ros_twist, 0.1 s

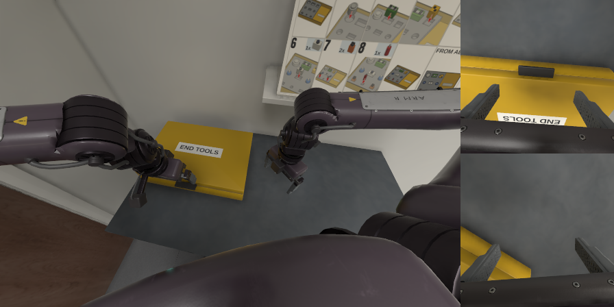R 342 -254 121, 0 1 -100, -96 -27 0, 110. L 400 84 178, 24 -12 -96, 45 89 0, 110. Base. Head -15 52. Camera 127 -20 600, 59 -16 -79, -26 -97 0

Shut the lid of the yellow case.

right_twist: {linear: {x: 0.000, y: 0.000, z: 0.000}, angular: {x: 0.00, y: 0.00, z: 0.00}}
right_gripper: {position: 0.110}
left_twist: {linear: {x: 0.004, y: -0.002, z: 0.082}, angular: {x: 0.07, y: 0.10, z: 0.00}}
left_gripper: {position: 0.110}
cmd_vel: {linear: {x: 0.000, y: 0.000}, angular: {z: 0.00}}
head: {pan: 0.00, tilt: 0.00}
